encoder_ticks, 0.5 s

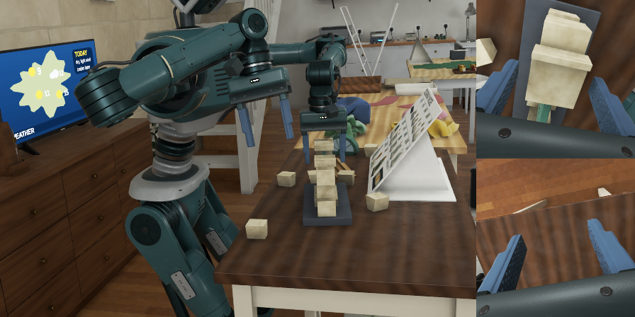R joints 101 89 -76 138 -87 108 -42, 303 -364 289, 19 -19 -96, -98 -1 -19, 66. L joints 90 11 -95 103 89 -85 10, 366 -32 156, 0 1 -100, -99 -13 -1, 74. Torso joints 415. Base. Camera 522 -1350 522, -27 93 -26, 96 26 -7
3200,3060,1179,3620,1061,3272,1567,66,3075,2167,966,3220,3059,1077,2163,74,415,0,0,2048

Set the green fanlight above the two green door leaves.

3200,3059,1180,3620,1062,3273,1568,66,3114,2241,1009,3284,3107,1035,2197,58,415,0,0,2048
